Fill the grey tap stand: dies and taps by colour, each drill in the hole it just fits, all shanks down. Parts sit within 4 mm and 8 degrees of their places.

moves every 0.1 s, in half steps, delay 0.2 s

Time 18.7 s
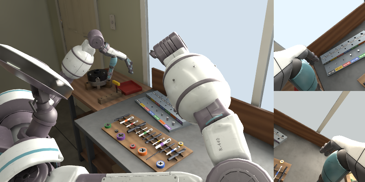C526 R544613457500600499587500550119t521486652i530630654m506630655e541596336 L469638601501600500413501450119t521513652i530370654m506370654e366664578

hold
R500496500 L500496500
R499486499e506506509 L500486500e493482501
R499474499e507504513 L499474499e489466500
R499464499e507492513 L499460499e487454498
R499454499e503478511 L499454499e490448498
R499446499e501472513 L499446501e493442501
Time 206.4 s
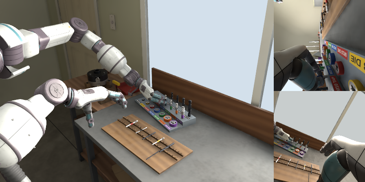C526 R463626469526592529583463542119t521486652i530630654m506630654e371611343 L533679585588547494496519598000t522454653i524430654m509445579e406582641

L500508500
hold
hold
Lt501490497i501510497
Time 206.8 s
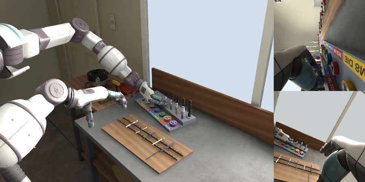C526 R463626469526592529583463542119t521486652i530630654m506630654e371611343 L533681585588547494496519598000t522454653i524430654m509444579e407582640

L500502500t501496499i501504499
Lt500501500i500499500
hold
hold
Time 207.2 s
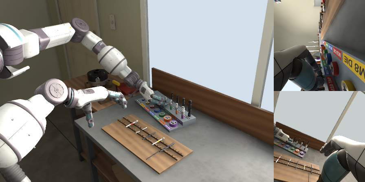C526 R463626469527592530583463542119t521486652i530630654m506630654e371611343 L533681586588547494496519598000t521454653i524430655m509445579e407582640

L500500500t501501500i500499500
Lt501502500i500498500
hold
Lt500502500
hold
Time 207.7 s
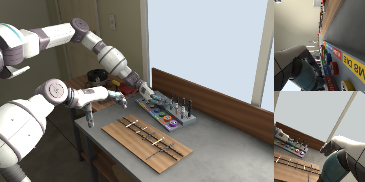C526 R463626469526592530583463542119t521486652i530630654m506630654e371611343 L533681585588547494496519598000t522457653i524427655m509445579e407582640

L497498501
L482488500
L462476499m500500502
L451466487499508502500t500501500i499499500m500501506
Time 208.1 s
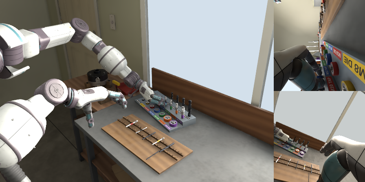C526 R463627469526592530583463542119t521486652i530630654m506630654e371611343 L532681585588547494496519598002t522458653i524427655m509445579e405582641

L452464467499518506500i499498500m500501505
L467470446500534509500m500501509
L484480429504544511500m500500506
L495486415510554512500t500501500m500499505
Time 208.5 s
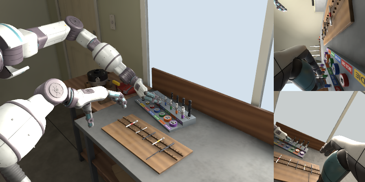C526 R463626469527592530583463542119t521486652i530630654m506630654e371611343 L522674579585550484507519598003t521459653i524425655m509446585e398579644

L501490403516562508500m500500503
L505494395525566504500m500500503
L510498395531564500500
L512496399537562498500m500500502
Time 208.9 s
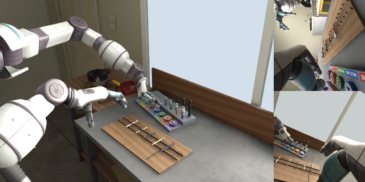C526 R463626469526592529583463542119t521486652i530630654m506630654e371611343 L521672557569558456550507587004t521460653i524425655m509446591e409581639

L511496401542558496500
L511496405547556494500
L510496407550554494500
L510494411552550494500e594492419
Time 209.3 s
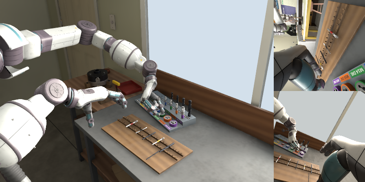C526 R463626469526592529583463542119t521486652i530630654m506630654e371611343 L522672539554568450577486563004t521460653i524425655m509446592e425585629

L510494413555548494500e593484412
L510494416556546494500e594478401
L509498419558544495500
L511496420560542496500
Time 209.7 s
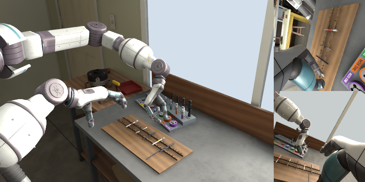C526 R463627469526592529583463542119t521486652i530630654m506630654e371611343 L523671521541583463591464519004t521460653i524425655m509446592e443583612

L508498421562540497500
L505500422563540498500
L505502427564538501500
L507504428564536501500e566482327
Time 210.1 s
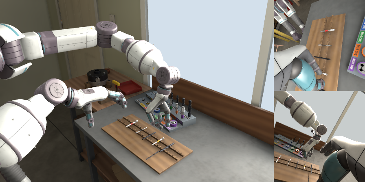C526 R463626469526592529583463542119t521486652i530630654m506630654e372611343 L524672509536592485591462482004t521460653i524425655m509446592e460578587

L506510429564534501500e552486318
L503516435561532503500e539492318
L503522444556528503500e524504331
L502532461546522503500e512518363
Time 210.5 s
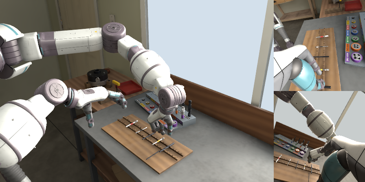C526 R463626469527592529583463542119t521486652i530630654m506630654e371611343 L525673496534593516583479448004t521460653i524425655m509446592e471575552

L501536476530514502500e503528408
L500532491518508500500
hold
hold
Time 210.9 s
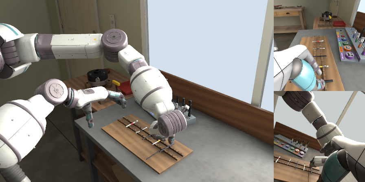C526 R463627469526592529583463542119t521486652i530630654m506630654e371611343 L525681491535587534576495435004t521460653i524425655m509446592e472580532

L500498500500500500500
hold
L500502500
hold
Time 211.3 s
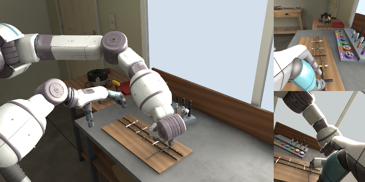C526 R463626469527592529583463542119t521486652i530630654m506630654e371611343 L525680491535587534576495435004t521460653i524425655m509446592e472581531

hold
hold
hold
L498512504
L497524505
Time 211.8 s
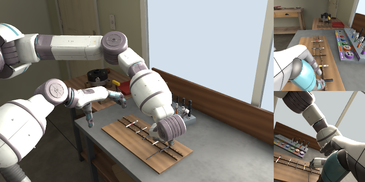C526 R463626469526592530583463542119t521486652i530630654m506630654e371611343 L525681491535587534576495435004t521460653i524425655m509446592e472581531

L497532505500498500500
L500528500
L501524498
L498518499
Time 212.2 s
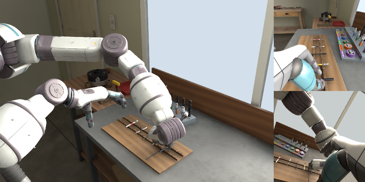C526 R463626469526592529583463542119t521486652i530630654m506630654e371611343 L525686492535587534576495436004t521460653i524425655m509446592e472584531

L498510499
L499506502
Lt498500501
Li500501500
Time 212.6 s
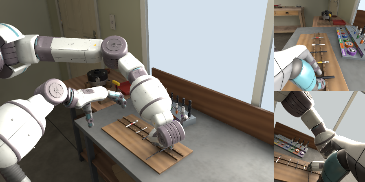C526 R463626469527592530583463542119t521486652i530630654m506630654e371611343 L525688492536587534576494436004t523460653i524425655m509446592e472585530

Lt498497500i500504500
Lt498495500
Lt498495500i500504500
Lt498494500i500504500
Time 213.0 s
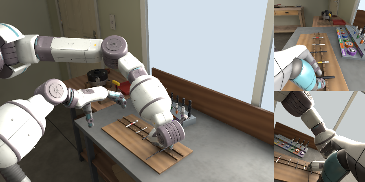C526 R463626469527592530583463542119t521486652i530630654m506630654e371611343 L525687492536587534576494436001t523458654i524428655m509446592e472585530

Lt499494499i501504500
Lt500499499i501505500
L499502502500500500500t500496499i500502500
Lt501491497i501507497m500500498
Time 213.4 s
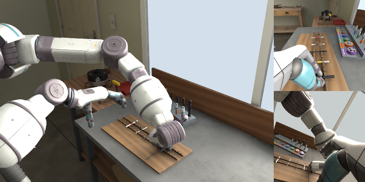C526 R463626469526592530583463542119t521486652i530630654m506630654e371611343 L525688492535587534576494436000t522455654i525430655m509446592e472585530

L500500500t501485495i502511495m500501496
Lt501483495i502513495
Lt501485495m500500496
Lm500500496
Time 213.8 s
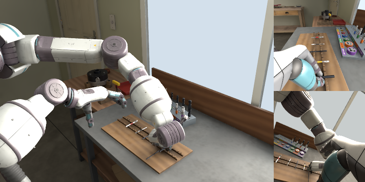C526 R463626469526592530583463542119t521486652i530630654m506630654e371611343 L525688492535587534576494436000t522454653i525431655m509446589e472585530

Lm500500496
Lm500500496
hold
Lm500500496
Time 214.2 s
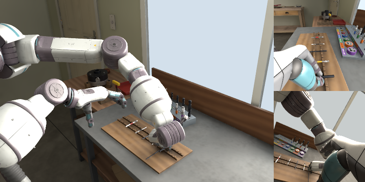C526 R463626469526592530583463542119t521486652i530630654m506630654e371611343 L525688492535587534576494436000t521453653i524431655m509446584e472585530

hold
L501498498
Lt502487496m500499498
hold
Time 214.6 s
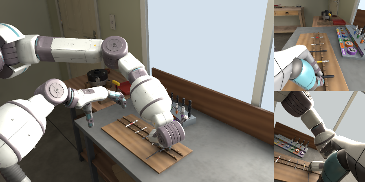C526 R463626469526592530583463542119t521486652i530630654m506630654e371611343 L525688492535587534576494436000t521453653i524431655m509446581e472585530

hold
L499484502m500499499
L499464502496498500500
L497440505483492498500
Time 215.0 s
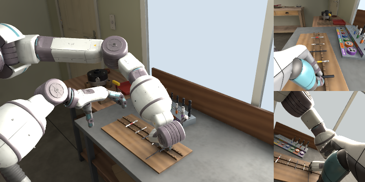C526 R463626469526592530583463542119t521486652i530630654m506630654e371611343 L525687492535587534576494436000t521453653i524431655m509445579e472585531

L494430513469484496500
L488422523453474495500
L481424533442468496500
L475428546436464498500e458464684
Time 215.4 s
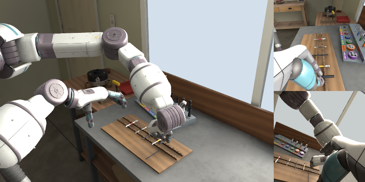C526 R463626469527592530583463542119t521486652i530630654m506630654e371611343 L523672494535592517583477450000t521453653i524431655m509444579e471576548

L472434557436464497500e442476690
L476446571437462500500e425486686
L481462582438462503500e415510676
L492470592438460503500e402522666
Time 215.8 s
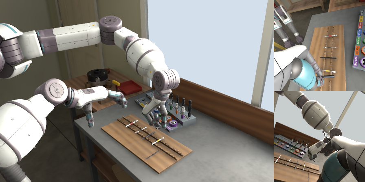C526 R463627469526592530583463542119t521486652i530630654m506630654e371612343 L518661503537592490590462481000t521453653i524431655m509444579e461570584

L495486605438458503500e392532654
L501492610439454506500
L503498615441454506500
L506502619443452507500
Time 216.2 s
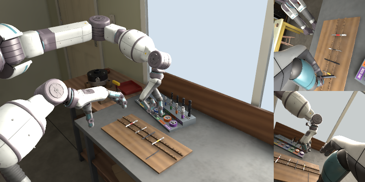C526 R463626469527592530583463542119t521486652i530630654m506630654e371611343 L518656521542583464590464524000t521453653i524431655m509444579e440575615

L508504623445450506500
L512504629448446506500
L512506633453444506500
L515506637457440505500
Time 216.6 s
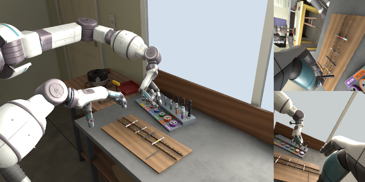C526 R463626469527592530583463542119t521486652i530630654m506630654e371611342 L520656545553569452576485563000t521453653i524431655m509444579e418580634

L518510639462438504500
Re500502500 L525512638469438500500e424500536
L532516634473440496500e437504529
L536522621479442494500e454506517
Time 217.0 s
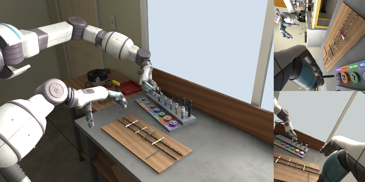C526 R463626469527592530583463542119t521486652i530630654m506630654e371611343 L524657572570559461544508590000t521453653i524431655m509444579e402579643

L537532610486446493500e469506514
Re502502501 L536538589491452491500e483510507
L531544569496460491500e494512499
L523540547499472493500e504510496
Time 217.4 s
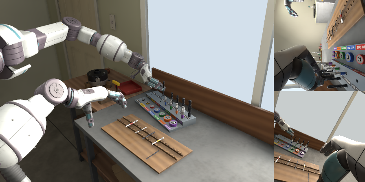C526 R463627469526592530583463542119t521486652i530630654m506630654e372612343 L532662595584552482509519598000t521453653i524431655m509444579e395581646

L514540531501480494500e509506496
L508528515502488496500e511502496
L502522505t503487496i502514494e511498496
L501510503501498498500
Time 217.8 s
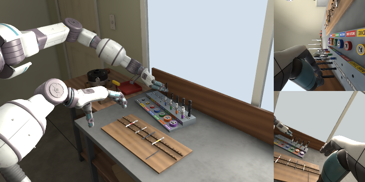C526 R463626469526592529583463542119t521486652i530630654m506630654e371612343 L536669603587548495495520598000t521453653i524431655m509444579e397582645

L499504502
hold
hold
hold
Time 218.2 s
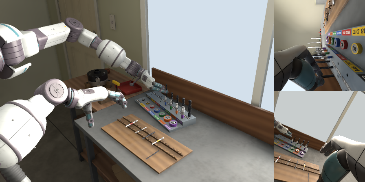C526 R463626469526592530583463542119t521486652i530630654m506630654e371612343 L536670603588548496494519598000t522453653i525431654m509444579e398582645

hold
L501502498502500501500
L503504499504500502500
L503506499
L502508501504500502500
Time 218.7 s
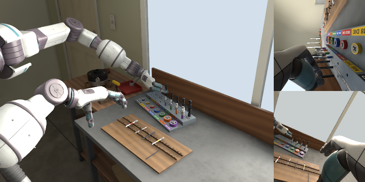C526 R463626469526592530583463542119t521486652i530630654m506630654e371612343 L536670603588548496494518598000t522453653i525431654m509444579e398582644

L502508501
L502506501504500502500
L500506500
L501506498
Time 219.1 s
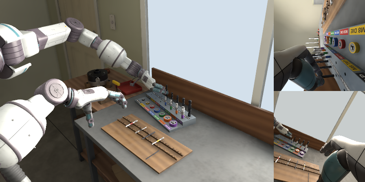C526 R463626469526592529583463542119t521486652i530630654m506630654e371612343 L537672603587549497494516599000t522453653i525431654m509444579e399582644

L500506500
L500506500
L500506500
L501504498
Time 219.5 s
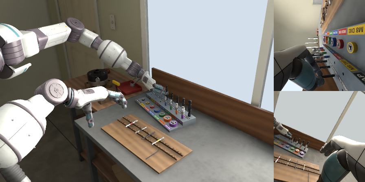C526 R463626469526592530583463542119t521486652i530630654m506630654e371612343 L537673603587549497494516599000t522453653i525431654m509444579e399582644

L500506500
L500510500
L500512500
L500510500
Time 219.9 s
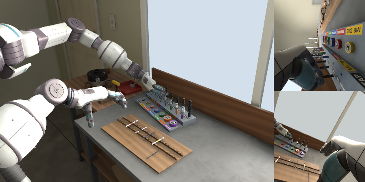C526 R463626469527592529583463542119t521486652i530630654m506630654e371612343 L537675603587549497494516599000t522453653i525431654m509444579e401582643

L499510502
L498512499
L498512499
L500512500
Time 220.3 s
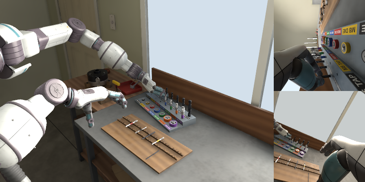C526 R463626469526592529583463542119t521486652i530630654m506630654e371612343 L537677603587549497494516599000t522453653i525431654m509444579e402582643

L500512500
L500510500
L500506500
hold
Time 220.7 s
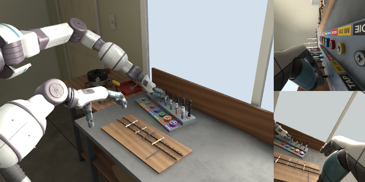C526 R463626469526592529583463542119t521486652i530630654m506630654e371612343 L537679603587549497494516599000t522453653i525431654m509444579e404582642

hold
hold
Lt501493498i501508498
Lt500499500i500501500
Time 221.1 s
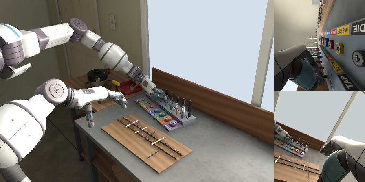C526 R463626469526592530583463542119t521486652i530630654m506630654e371612343 L537679603587549497494516599000t522453653i525431654m509444579e404582642

Lt500501500i500499500
hold
Lt500501499i500499499
Lt500501500
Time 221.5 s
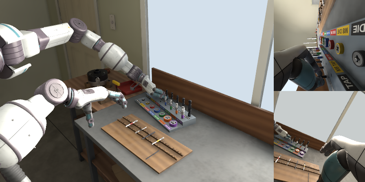C526 R463626469526592530583463542119t521486652i530630654m506630654e371612343 L537679603587549497494516599000t522455653i524429655m509444579e404582642

Lt500503500i499497500
Lt500503500
Lm500500501
Lt500502500m500501506
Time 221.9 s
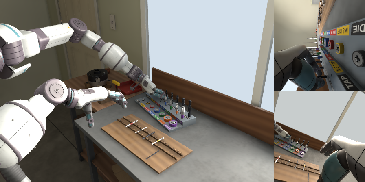C526 R463626469526592530583463542119t521486652i530630654m506630654e371612343 L537679603587549497494516599002t521458653i524427654m509444579e404582642

L491496500i500499500m500501505
L471482499i500498500m500501509e469490518
L452470494496500507500m500500505
L436462481489502521500m500499505
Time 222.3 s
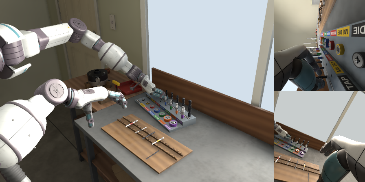C526 R463627469526592530583463542119t521486652i530630654m506630654e371612343 L533677603587550498494516599003t521459653i524425655m509446586e401582643

L436464468482504536500m500500503
L446472460480504546500m500500503
L458480455480502550500m500500503
L461486447481500556500
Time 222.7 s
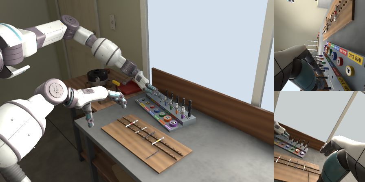C526 R463626469527592530583463542119t521486652i530630654m506630654e371612343 L521672597575566491491524597004t521459653i524424655m509446590e391576647

L458488441482500558500
L457490434484498559500
L457492429486494560500
L458496423489490562500
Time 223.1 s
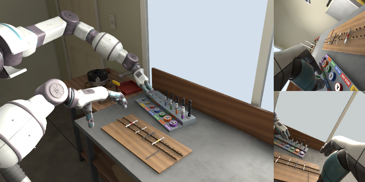C526 R463626469526592530583463542119t521486652i530630654m506630654e371612343 L511670585544588482480529593004t521459653i524424655m509445592e394571646

L457498421490484564500
L455500415490480564500
L451500413493474564500
L449504410495470560500
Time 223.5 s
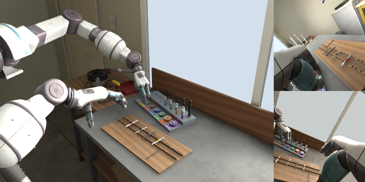C526 R463626469526592529583463542119t521486652i530630654m506630654e371612343 L501670569505597478459522588004t521459653i524424655m509445592e400570644

L451510413497464556500
L455518424496462549500
L461526438497466538500
L472532457496472525500
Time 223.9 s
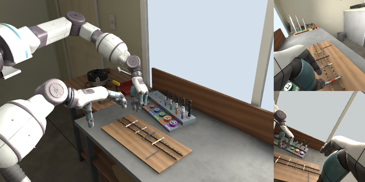C526 R463626469526592529583463542119t521486652i530630654m506630654e371612343 L489672552473592472434503575004t521459653i524424655m509445592e404573642

L485538477497482514500
L493536492498490508500
L498522499
hold
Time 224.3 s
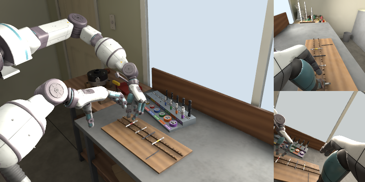C526 R463626469526592529583463542119t521486652i530630654m506630654e371612343 L485679545465587466425495565004t521459653i524424655m509445592e407576641

hold
hold
L500510504500502500500
L499522506500504500500
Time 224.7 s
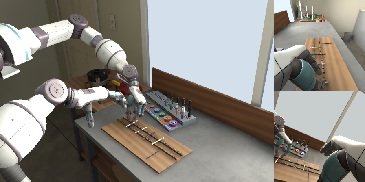C526 R463626469527592530583463542119t521486652i530630654m506630654e371612343 L485680546465587466424495565004t521459653i524424655m509445592e407576640

L499532506500506500500
L501532503
L500526500500504500500
L498518499
